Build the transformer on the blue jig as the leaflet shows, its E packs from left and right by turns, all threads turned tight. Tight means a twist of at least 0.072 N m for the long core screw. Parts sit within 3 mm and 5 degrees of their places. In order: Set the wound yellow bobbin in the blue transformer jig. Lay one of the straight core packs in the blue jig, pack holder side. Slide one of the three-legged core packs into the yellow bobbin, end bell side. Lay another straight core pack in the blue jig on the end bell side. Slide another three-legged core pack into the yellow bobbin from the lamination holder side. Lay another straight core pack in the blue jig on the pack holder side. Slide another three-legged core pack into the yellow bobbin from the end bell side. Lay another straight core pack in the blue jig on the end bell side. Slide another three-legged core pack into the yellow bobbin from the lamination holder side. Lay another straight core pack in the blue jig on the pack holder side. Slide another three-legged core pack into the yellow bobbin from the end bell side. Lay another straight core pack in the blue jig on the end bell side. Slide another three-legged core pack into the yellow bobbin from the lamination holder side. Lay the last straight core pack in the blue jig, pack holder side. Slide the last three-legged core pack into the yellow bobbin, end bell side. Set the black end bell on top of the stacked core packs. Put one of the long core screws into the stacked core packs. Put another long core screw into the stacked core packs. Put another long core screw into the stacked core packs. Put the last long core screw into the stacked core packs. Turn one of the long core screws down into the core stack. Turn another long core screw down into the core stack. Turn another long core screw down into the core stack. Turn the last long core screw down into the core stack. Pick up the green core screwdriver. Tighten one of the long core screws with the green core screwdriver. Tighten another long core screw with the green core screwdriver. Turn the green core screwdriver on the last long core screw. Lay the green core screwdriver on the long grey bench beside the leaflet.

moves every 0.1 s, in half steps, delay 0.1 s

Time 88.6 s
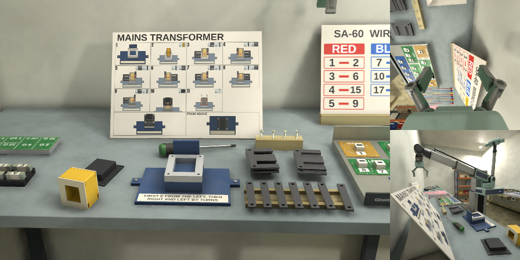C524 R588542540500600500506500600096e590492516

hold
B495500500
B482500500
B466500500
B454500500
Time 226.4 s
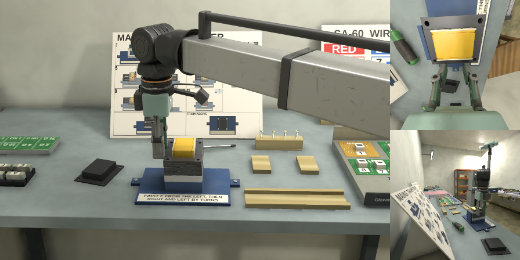C524 R480600457500600500495500400034e498544439

R455514513500458500500
R434520520500438500533
R412528530500416500500
R397532536500400500500
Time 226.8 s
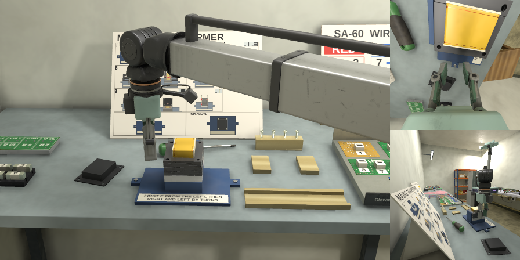C524 R471603459500600500526500403036e489546443

R389536538500390500500
R386538538500388500500
R396536534500396500500
R410530531500408500500
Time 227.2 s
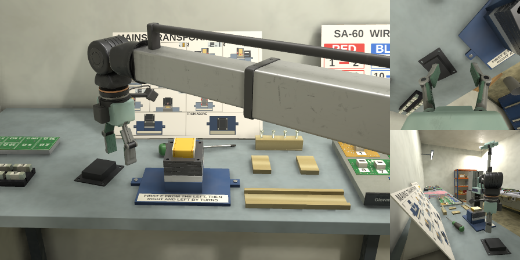C524 R454608465500600500572500431067e476550448

R431520524500430500500
R451514515501452502500
R473508508501474502500
hold
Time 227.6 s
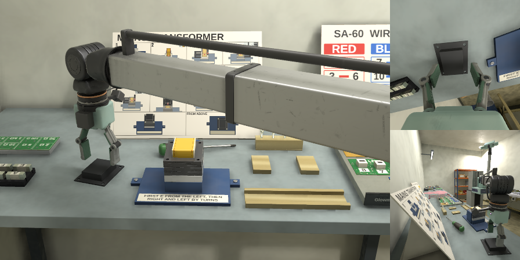C524 R443612469500600500593500463067e463554453

R498500501500496500500
R500500500
hold
hold
R500516500
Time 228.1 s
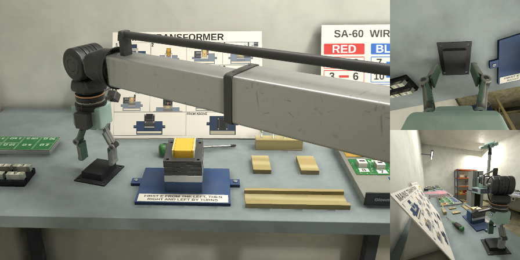C524 R442612469500600500594500466067e462554453

R500530500
R500534500
R500528500
hold
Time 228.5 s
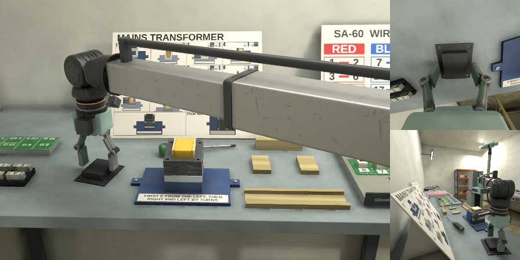C524 R442616469500600500594500466067e462558453

hold
hold
R500500500500500500460
R500500500500500500460
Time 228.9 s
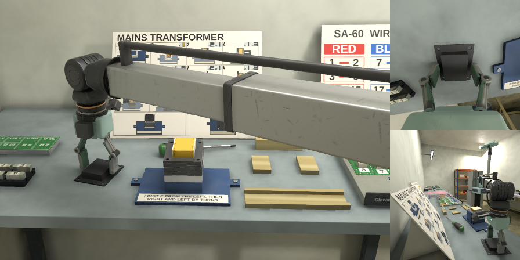C524 R442618469500600500594500466067e462559453

R500500500500500500460
R500500500500500500460
R500500500500500500490
R500500500500500500490
R500500500500500500490
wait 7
R508482498500498500500
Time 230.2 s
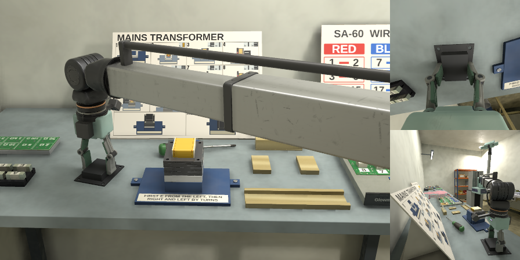C524 R442617469500600500594500466051e462559453

R519458494500496500500
R542416489500494500500
R566382482500490500500
R592368477500486500500
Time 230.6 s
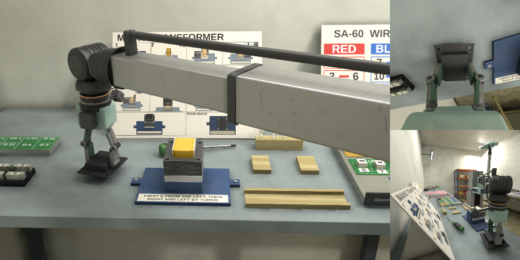C524 R448607467500600500595500469051e467550451

R612376471500482500500
R625412466500480500500
R631448465500480500500
R631476465500480500500
